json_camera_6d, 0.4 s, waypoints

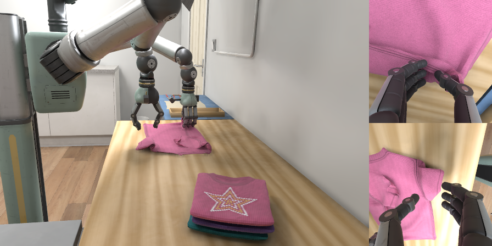R -146 4 1110, -3 96 27, -99 1 -17, 46, tips 0 -33 145, 23 31 147, 0 31 147, -23 31 147. L 14 -1 1365, -2 96 27, -35 -26 90, 16, tips 0 17 145, 23 -16 147, 0 -16 147, -23 -16 146. Base. Camera 398, 3 -96 -27
{"right": {"position": [-0.146, 0.004, 1.110], "rotation": [0.169, 0.270, -0.948, -0.985, 0.014, -0.172], "gripper": 0.046, "thumb": [0.000, -0.033, 0.145], "index": [0.023, 0.031, 0.147], "middle": [0.000, 0.031, 0.147], "ring": [-0.023, 0.031, 0.147]}, "left": {"position": [0.014, -0.001, 1.365], "rotation": [-0.935, 0.074, -0.346, -0.353, -0.262, 0.898], "gripper": 0.016, "thumb": [0.000, 0.017, 0.145], "index": [0.023, -0.016, 0.147], "middle": [0.000, -0.016, 0.147], "ring": [-0.023, -0.016, 0.146]}, "base": [0.000, 0.000, 0.000]}

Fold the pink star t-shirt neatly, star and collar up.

{"right": {"position": [-0.146, 0.004, 1.111], "rotation": [0.169, 0.270, -0.948, -0.985, 0.014, -0.172], "gripper": 0.047, "thumb": [0.000, -0.033, 0.145], "index": [0.023, 0.031, 0.147], "middle": [0.000, 0.031, 0.147], "ring": [-0.023, 0.031, 0.147]}, "left": {"position": [0.013, 0.005, 1.365], "rotation": [-0.938, 0.074, -0.339, -0.347, -0.262, 0.901], "gripper": 0.016, "thumb": [0.000, 0.017, 0.145], "index": [0.023, -0.016, 0.146], "middle": [0.000, -0.017, 0.147], "ring": [-0.023, -0.016, 0.146]}, "base": [0.000, 0.000, 0.000]}
